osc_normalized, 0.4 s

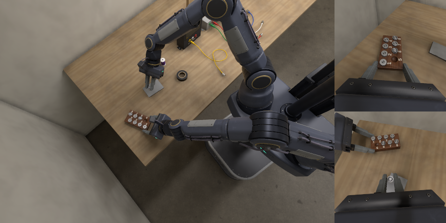R 438 -497 76, 48 27 -83, 49 -87 0, 18. L 546 -349 20, 40 -65 -64, -86 -52 0, 70. Camera 549 -47 828, -13 -35 -93, -83 56 -9

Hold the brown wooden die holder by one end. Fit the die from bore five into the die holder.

[0.295, 0.293, 0.020, -0.005, -0.011, 0.446, 0.82, 0.000, 0.000, 0.000, 0.000, 0.000, 0.000, -0.07]
